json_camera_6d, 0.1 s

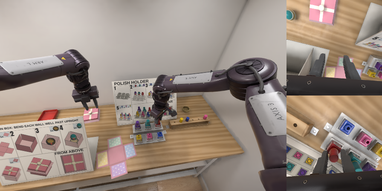R 92 151 719, 0 74 67, -69 49 -54, 28. L -283 62 647, 0 73 68, 95 -21 23, 40. Base. Camera 698, 0 -74 -68
{"right": {"position": [0.092, 0.151, 0.719], "rotation": [0.725, 0.465, -0.508, -0.688, 0.489, -0.536], "gripper": 0.028}, "left": {"position": [-0.283, 0.062, 0.647], "rotation": [-0.310, -0.645, 0.698, 0.951, -0.210, 0.228], "gripper": 0.040}, "base": [0.000, 0.000, 0.000]}

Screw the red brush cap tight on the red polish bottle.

{"right": {"position": [0.092, 0.151, 0.719], "rotation": [0.921, 0.263, -0.289, -0.391, 0.621, -0.680], "gripper": 0.000}, "left": {"position": [-0.283, 0.062, 0.646], "rotation": [-0.310, -0.645, 0.698, 0.951, -0.210, 0.229], "gripper": 0.040}, "base": [0.000, 0.000, 0.000]}
